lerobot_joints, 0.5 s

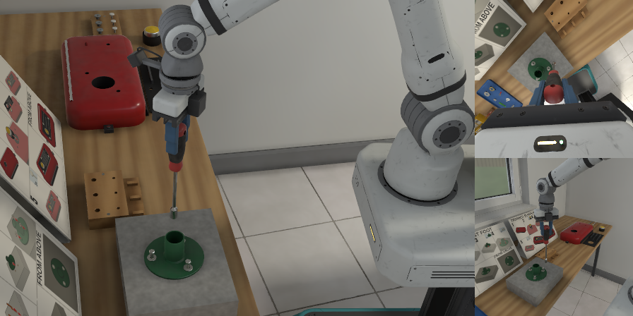R joints -7 19 103 -1 57 34, 560 61 292, 1 -1 -100, -44 -90 0, 31. Torso joints 507. Base. Camera 573 1061 1065, -10 -77 -63, -100 6 7
{"j1.pos": -7.1, "j2.pos": 19.3, "j3.pos": 103.2, "j4.pos": -0.5, "j5.pos": 56.7, "j6.pos": 33.6, "grip.pos": 28, "t1.pos": 507.1, "forward.pos": 0.0, "left.pos": 0.0, "turn_left.pos": 0.0}

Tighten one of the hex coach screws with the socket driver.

{"j1.pos": -9.9, "j2.pos": 17.9, "j3.pos": 105.2, "j4.pos": 0.1, "j5.pos": 55.9, "j6.pos": -30.5, "grip.pos": 0, "t1.pos": 507.1, "forward.pos": 0.2, "left.pos": 0.0, "turn_left.pos": 0.0}
